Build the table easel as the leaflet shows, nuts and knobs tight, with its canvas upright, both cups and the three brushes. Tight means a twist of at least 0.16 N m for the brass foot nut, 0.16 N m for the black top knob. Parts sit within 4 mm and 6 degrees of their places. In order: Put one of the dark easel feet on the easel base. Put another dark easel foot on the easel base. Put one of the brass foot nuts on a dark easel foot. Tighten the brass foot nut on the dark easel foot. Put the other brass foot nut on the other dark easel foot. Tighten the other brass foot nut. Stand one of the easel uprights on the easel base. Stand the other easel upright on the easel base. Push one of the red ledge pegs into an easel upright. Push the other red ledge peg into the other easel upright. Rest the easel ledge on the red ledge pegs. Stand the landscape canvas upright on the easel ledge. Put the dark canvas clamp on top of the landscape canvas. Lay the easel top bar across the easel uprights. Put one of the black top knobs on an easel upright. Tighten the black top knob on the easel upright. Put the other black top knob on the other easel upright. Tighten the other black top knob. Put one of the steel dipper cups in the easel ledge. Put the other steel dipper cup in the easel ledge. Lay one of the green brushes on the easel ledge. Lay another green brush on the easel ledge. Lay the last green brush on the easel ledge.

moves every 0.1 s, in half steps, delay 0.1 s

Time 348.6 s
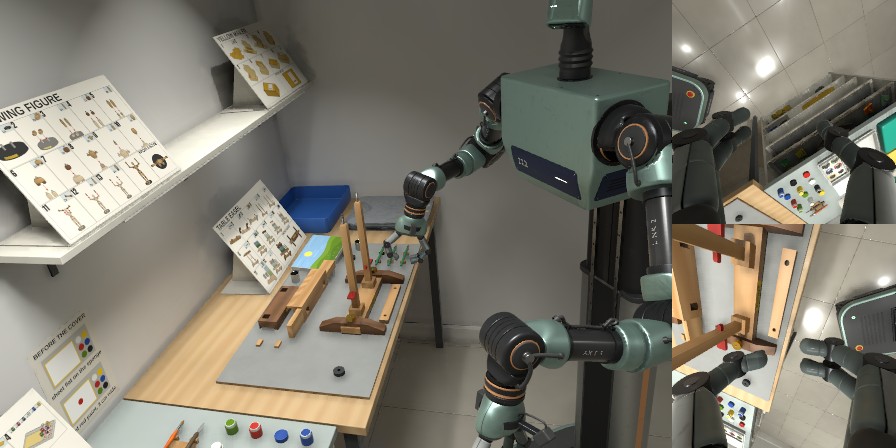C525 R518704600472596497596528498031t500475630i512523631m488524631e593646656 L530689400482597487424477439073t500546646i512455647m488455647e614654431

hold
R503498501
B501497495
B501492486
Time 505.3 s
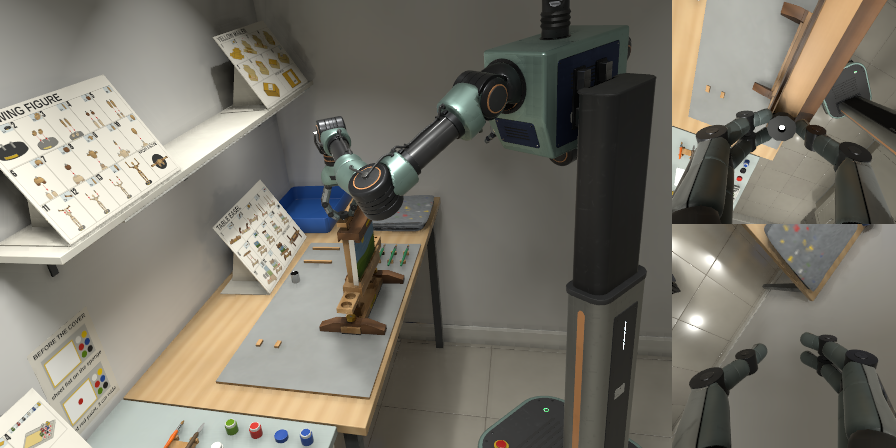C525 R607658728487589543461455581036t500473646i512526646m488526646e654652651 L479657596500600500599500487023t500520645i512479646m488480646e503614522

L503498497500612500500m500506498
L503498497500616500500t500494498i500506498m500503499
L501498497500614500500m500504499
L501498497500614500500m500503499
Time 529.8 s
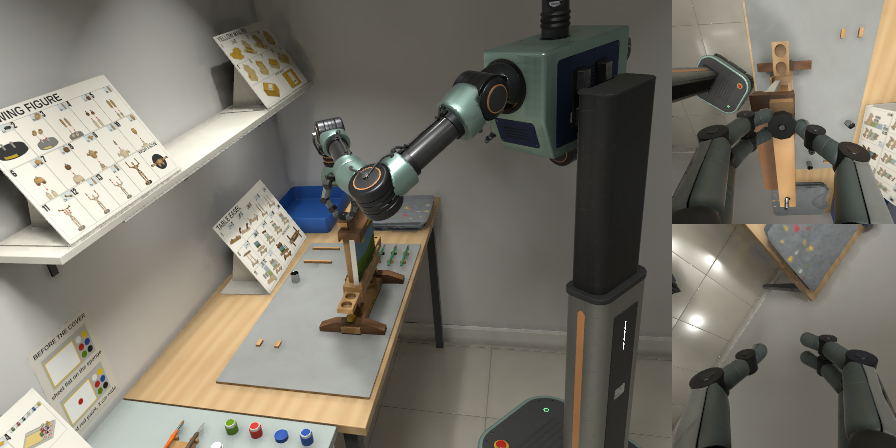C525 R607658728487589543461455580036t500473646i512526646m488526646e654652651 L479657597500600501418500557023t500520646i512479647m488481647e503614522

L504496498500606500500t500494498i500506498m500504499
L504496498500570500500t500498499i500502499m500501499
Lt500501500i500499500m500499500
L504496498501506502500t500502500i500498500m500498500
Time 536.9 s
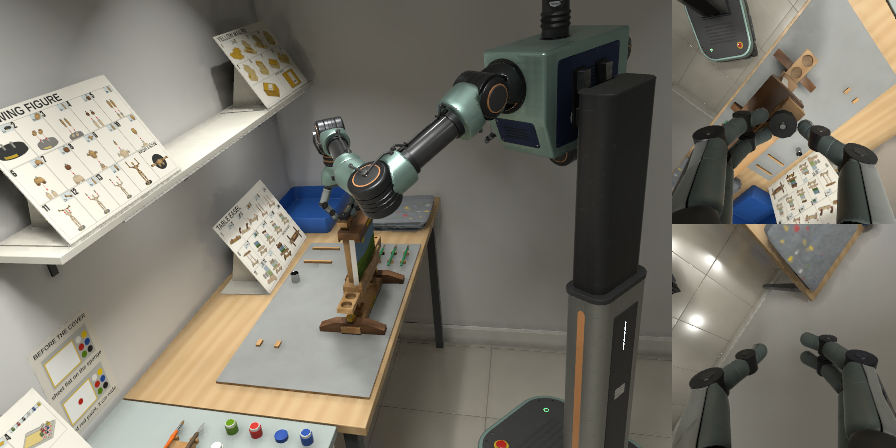C525 R607658728487589543461455581036t500473646i512526646m488526646e654652651 L479657596500600501408500461030t500524645i512475647m488478646e502613521

hold
Lm500498501
Lt500501500
L502498499500496500500
L502500499498486501500
L502502499498482501500
L502500499500488500500
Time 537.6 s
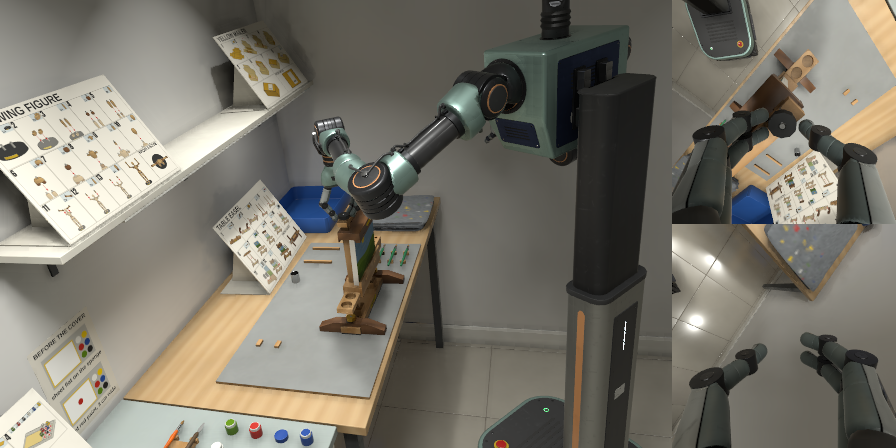C525 R607658728487589543461455580036t500473646i512526646m488526646e654652651 L479657596500600500410500457033t500525645i512475647m488476647e503614522

Lt500496501i500506500m500506500
hold
Lt500495500i500506500m500506500
Lt500494500i500506500m500506500
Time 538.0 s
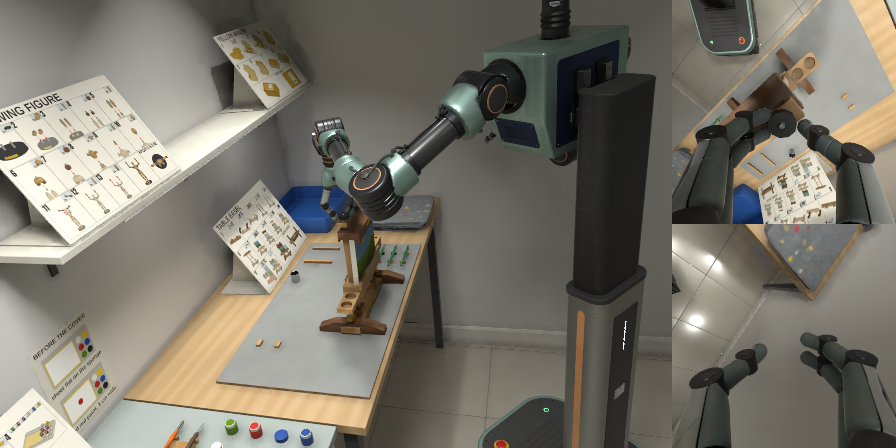C525 R607658728487589543461455581036t500473646i512526646m488526646e654652651 L478657597500600500412500452027t500523646i512479647m488479647e503615522

L504498498t500499499i500501499m500506499
Lt500495498i500505498m500504498
Lt500486494i500512495m500510496
Lt500477490i500518493m500515493
Lt500475489i500519493m500517493
hold
Lt500477490i500519493
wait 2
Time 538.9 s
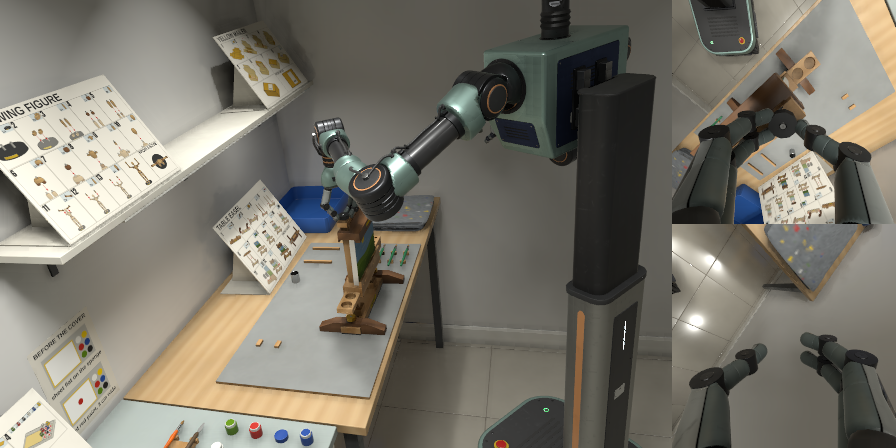C525 R607658728487589543461455581036t500473646i512526646m488526646e654652651 L478658597500600500412500452021t500520645i512481646m488483646e503615522

L504496498500504500500
L504494498498508501500
L504494498499512503500
L504494498501512502500
L506494498500512500500
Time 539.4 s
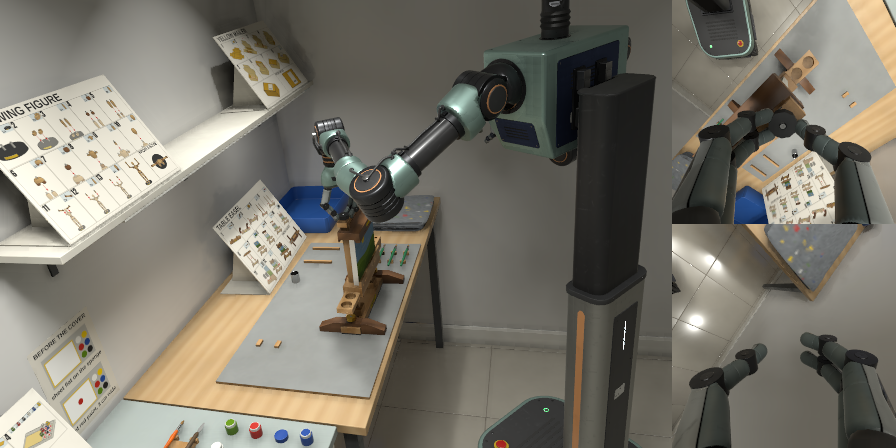C525 R607658728487589543461455581036t500473646i512526646m488526646e654652651 L478658597499600500409499458020t500520645i512481647m488484646e503615522

L506494498500512500500
L504494498500512500500
L504494498500512500500
L504494498501510502500
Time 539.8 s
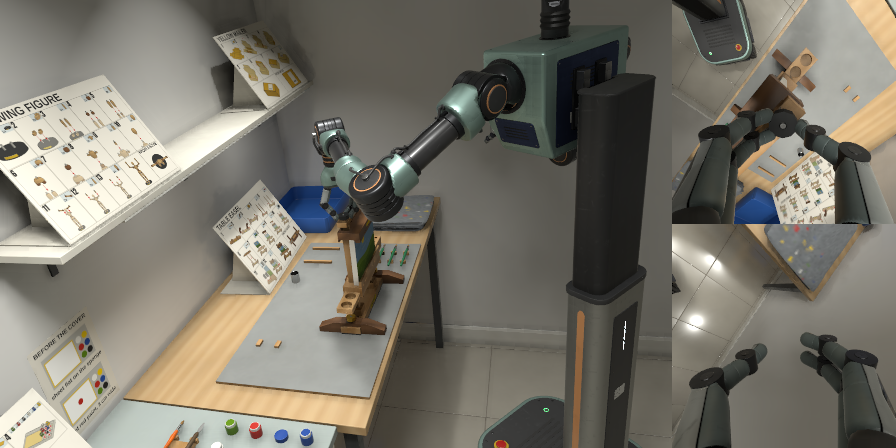C525 R607658728487589543461455580036t500473646i512526646m488526646e654652651 L478657597500600500407500464020t500519645i512480647m488484646e503615522

L506494498501506502500
L506494498500506500500i500521492
L506496498500506500500
hold
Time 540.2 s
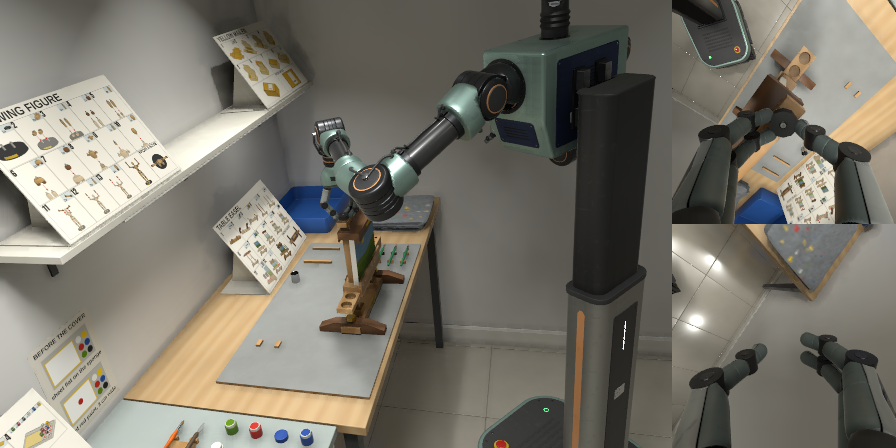C525 R607658728487589543461455581036t500473646i512526646m488526646e654652651 L479657597500600500405500469020t500519645i512480647m488485646e503615522

L504494498500504500500
L504494498500506500500
L504496498500506500500
L505496496500506500500
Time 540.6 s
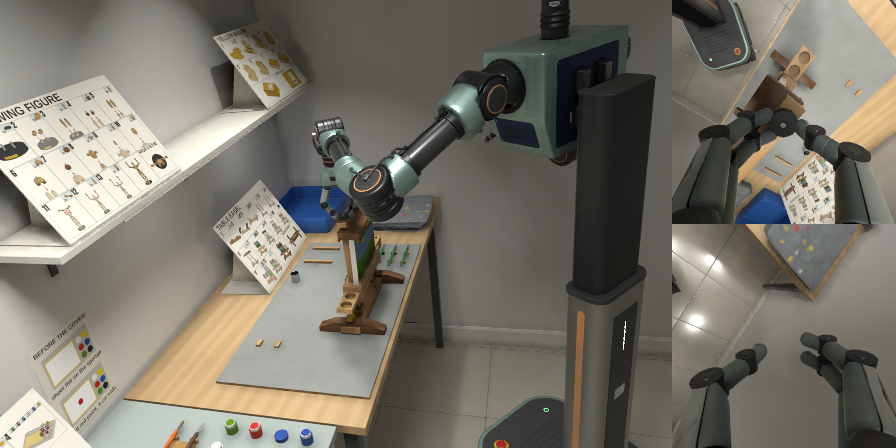C525 R607658728487589543461455581036t500473646i512526646m488526646e654652651 L478657597500600500404500471020t500519645i512480647m488485646e503615523

L505494496500506500500m500513495
L506494498501506502500
L504496498501506502500
L504496498500506500500
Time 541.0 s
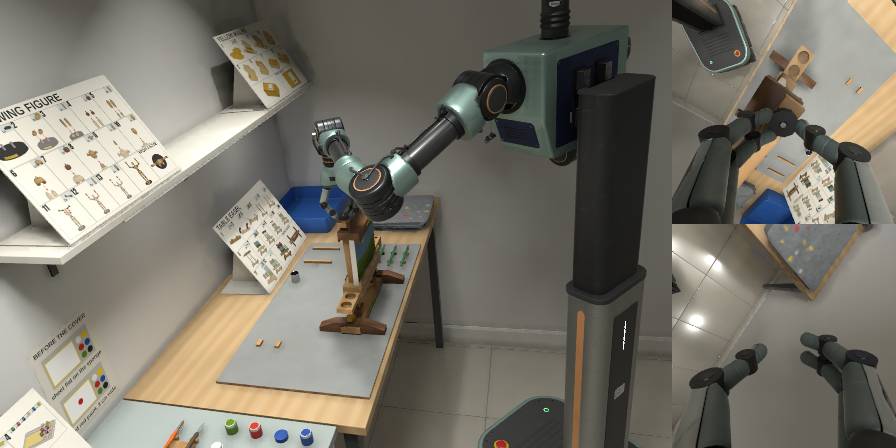C525 R607658728487589543461455581036t500473646i512526646m488526646e654652651 L478657597500600500403500474019t500519645i512480647m488486646e503615522

L506494498500506500500
L504498498501498502500
hold
L506496498500500500500
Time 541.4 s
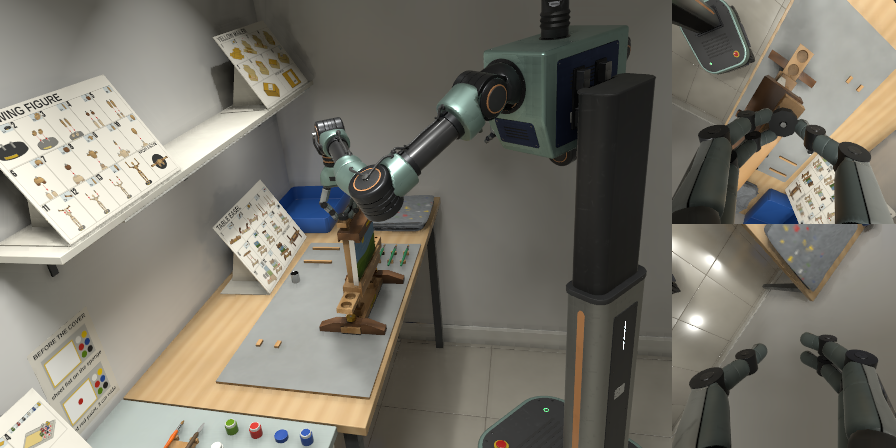C525 R607658728487589543461455581036t500473646i512526646m488526646e654652651 L478658597499600500403499475019t500519645i512480647m488486646e503615522

hold
hold
hold
Lt500487495i500512496m500507497
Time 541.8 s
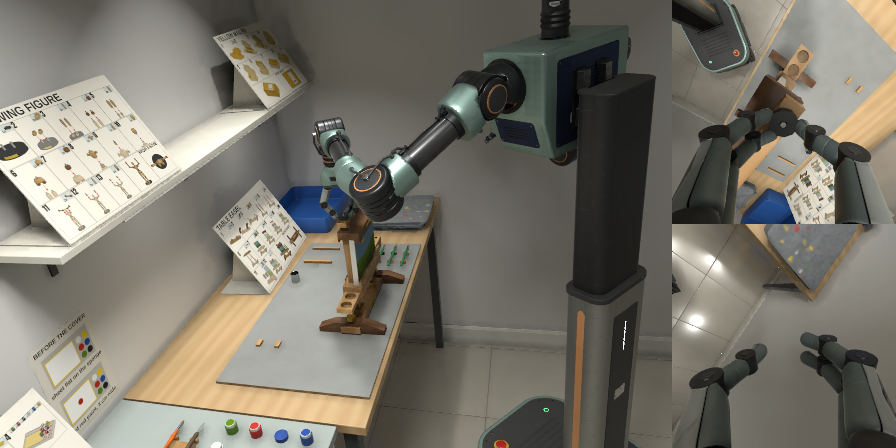C525 R607658728487589543461455581036t500473646i512526646m488526646e654652651 L478658597499600500403500475019t500519645i512480647m488486646e503615522

Lt500499500i500501500m500501500
Lt500501500i500499500m500499500
Lt500503500i500498500m500497500
L503498497t500503500i500497500m500496500
Lt500507500i500494500m500490500
Lt500507500i500493499m500489500
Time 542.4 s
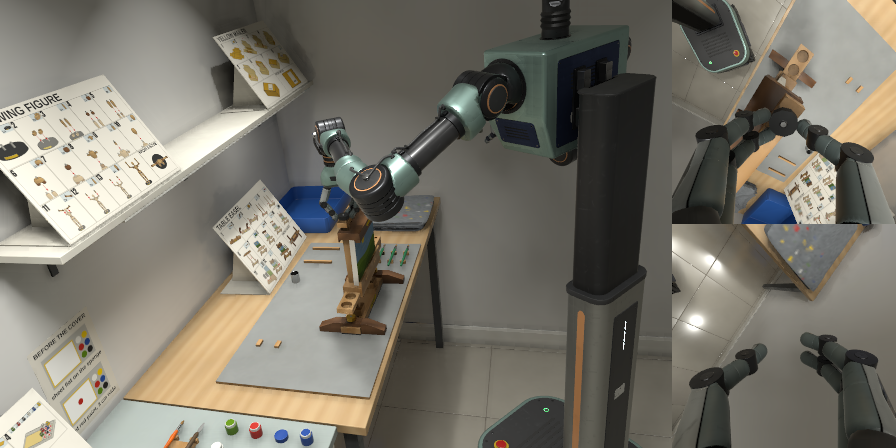C525 R607658728487589543461455581036t500473646i512526646m488526646e654652651 L479657597499600500403499475026t500523645i512477647m488483646e503615522

Lt500505500i500495499
Li500498500
hold
L504486498
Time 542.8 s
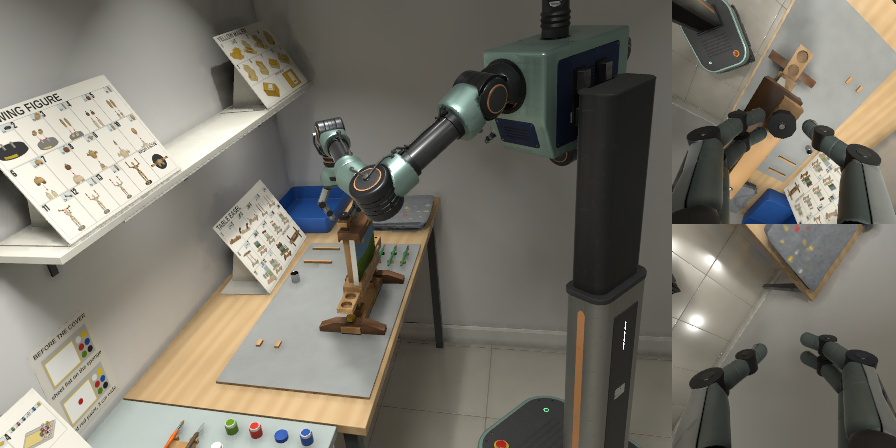C525 R607658728487589543461455581036t500473646i512526646m488526646e654652651 L479657597499600500403499475040t500529645i512471646m488473646e503615522

L504466498
L502448499
L502436499
L504442498
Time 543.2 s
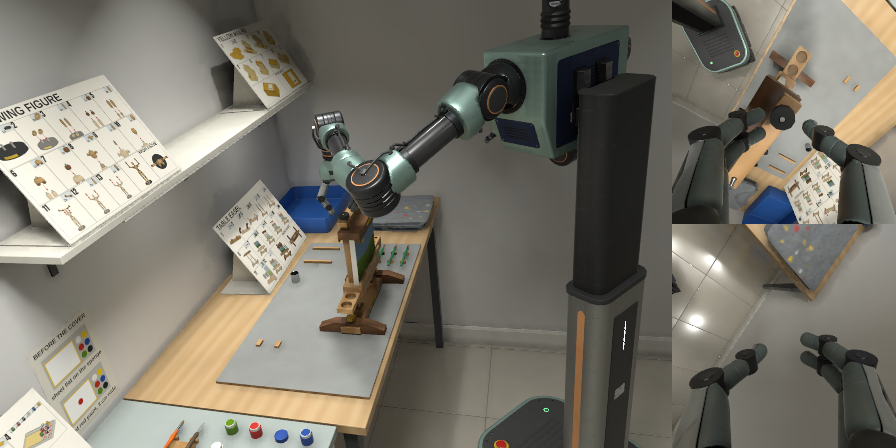C525 R607658728487589543461455580036t500473646i512526646m488526646e654652651 L478650597499600500403499475040t500529645i512471647m488472646e500610523

L505468496
hold
hold
hold
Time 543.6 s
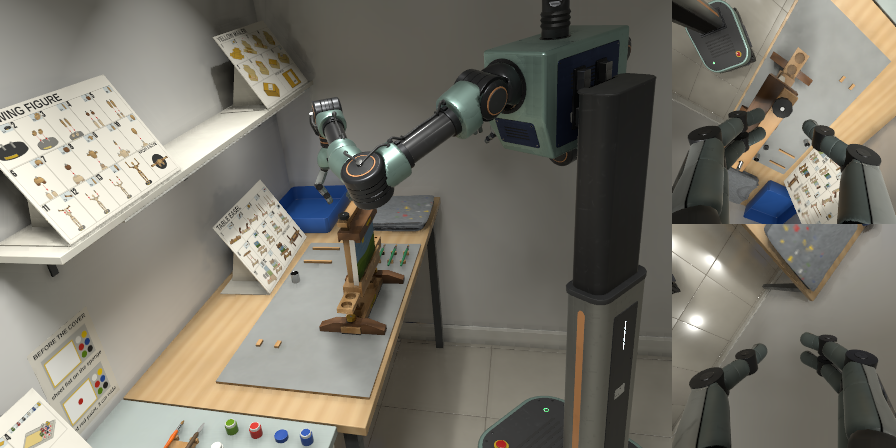C525 R607658728487589543461455581036t500473646i512526646m488526646e654652651 L479644597499600500403499475040t500529645i512471647m488472646e499607522

L502498499
hold
R504500500 L504498498
hold
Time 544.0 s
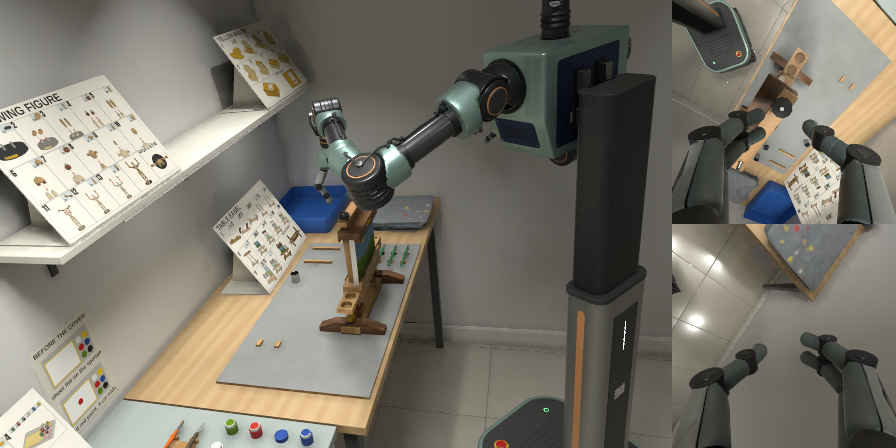C525 R607658728487589543461455581036t500473646i512526646m488526646e654652651 L478644597499600500403499475040t500529645i512471647m488472646e499608523

hold
hold
B500500502
R503498501 B502502508
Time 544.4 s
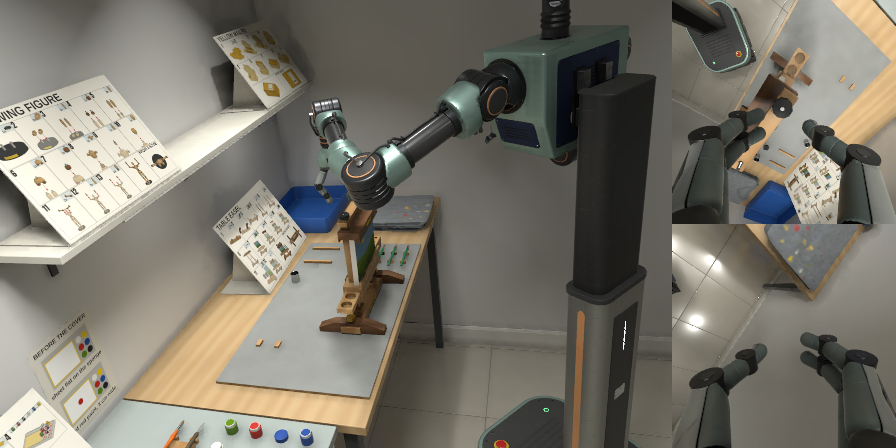C525 R608659728487589543461455580036t500473646i512526646m488526646e654652651 L479644597499600500403499475040t500529645i512471647m488472646e499608523

B504504516
B507507526
B509509536
B510511545
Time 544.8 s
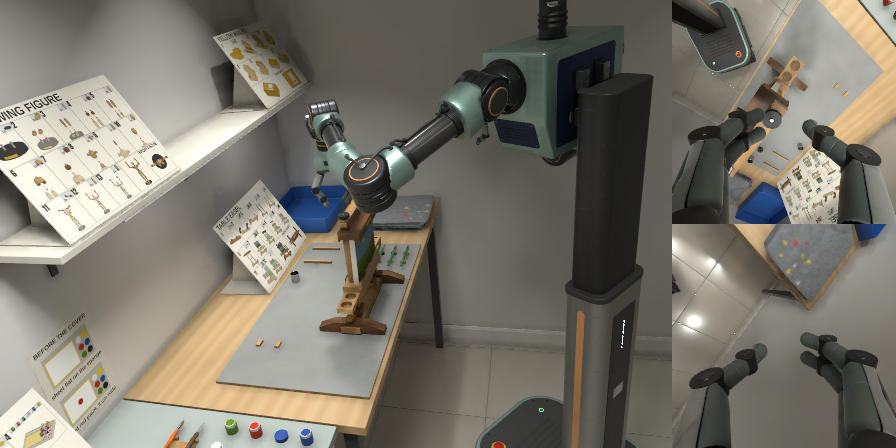C525 R593659728483589542455455577036t500473646i512526646m488526646e645652654 L474644587499600500405499468040t500529645i512471647m488472646e500608514

R498498496 B512513552
B514515559
B515516565
B516517571
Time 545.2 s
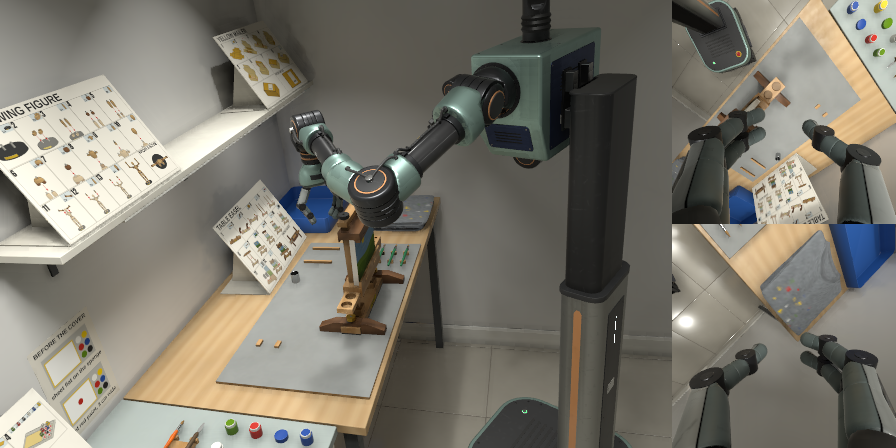C525 R559659721477589539443455569036t500473646i512526646m488526646e623652657 L466644561499600500412499453040t500529645i512471647m488472646e503608494

B517519576
B518521581
B518521583
B518521583
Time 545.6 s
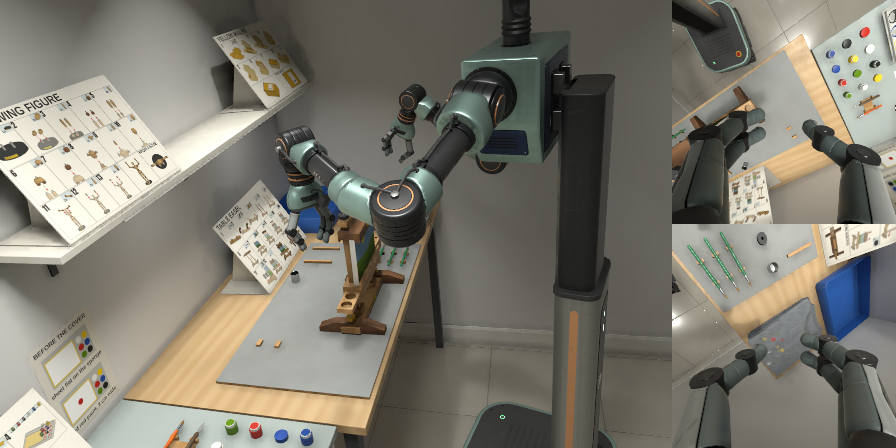C525 R521659705470589533430456556036t500473646i512526646m488526646e600652656 L462644531499600500423499436040t500529645i512471647m488472646e511608475

B518521583
B518520582
B518520582
B517519575
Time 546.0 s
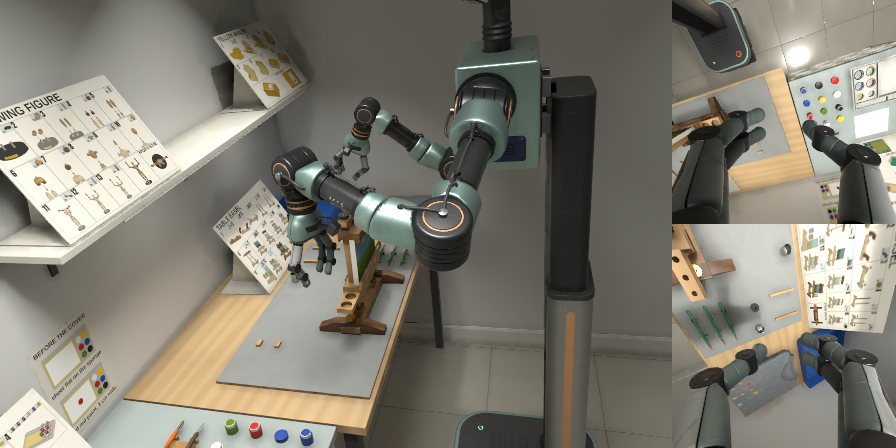C525 R480659676462589525418455537036t500473646i512526646m488526646e569652648 L465644492499600500441500419040t500529645i512471647m488472646e527607451

B517518572
B515516566
B514515561
B512513553
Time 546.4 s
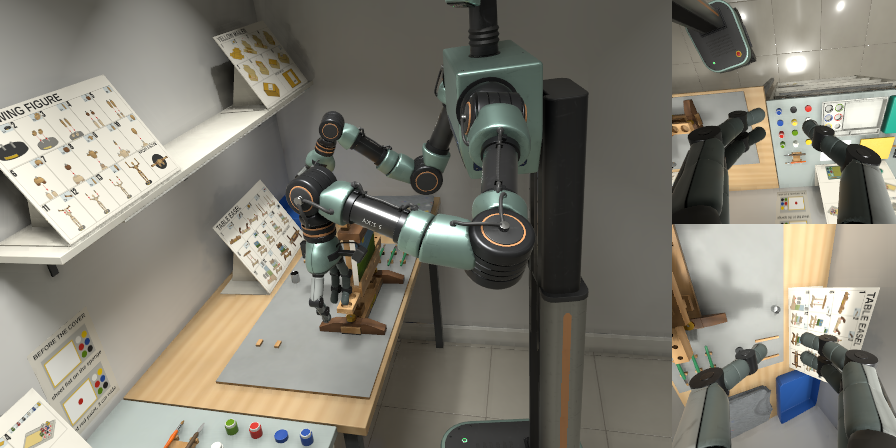C525 R450659641458589516412456518036t500473646i512526646m488526646e540652632 L476645459500600500461500408040t500529645i512471647m488472646e548607431

B511512547
B508509537
B506507528
B504504519
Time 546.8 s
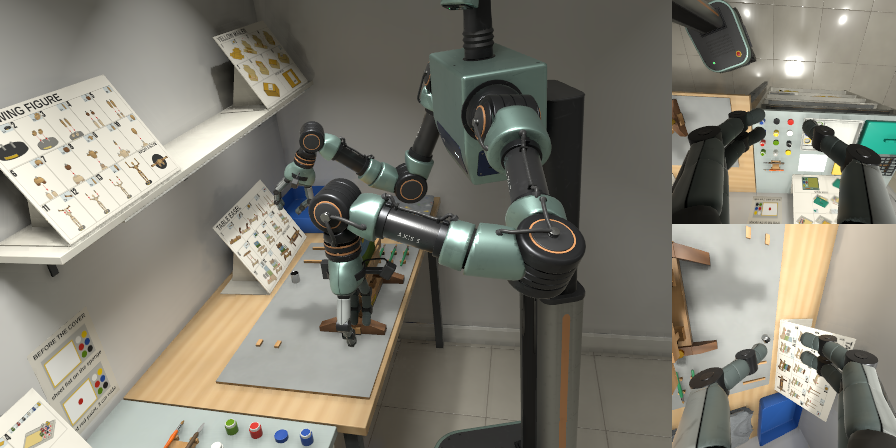C525 R438659621456589511411456507036t500473646i512526646m488526646e528652623 L486645443500600500472500404040t500529645i512471647m488472646e560607423

B503502510
hold
hold
hold
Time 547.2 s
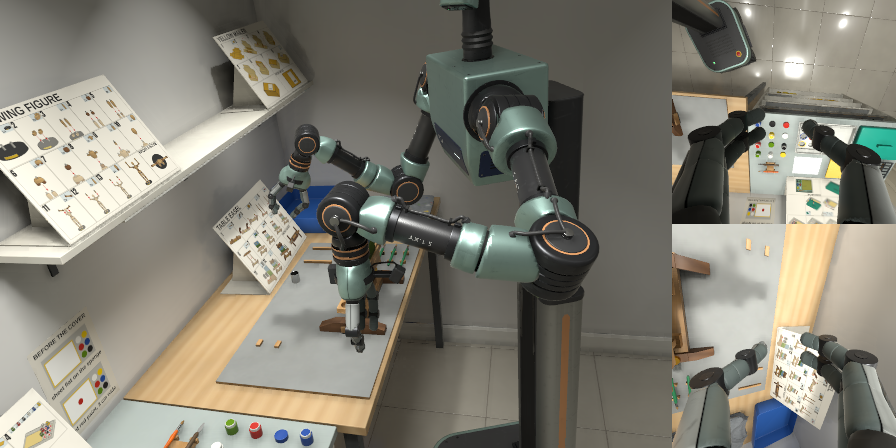C525 R436659618456589510411455506036t500473646i512526646m488526646e526652621 L487644441500600500474499403040t500529645i512471647m488472646e562608422

hold
hold
R515520524500498496500t500497499i500504500m500504500
R528544549499494492500
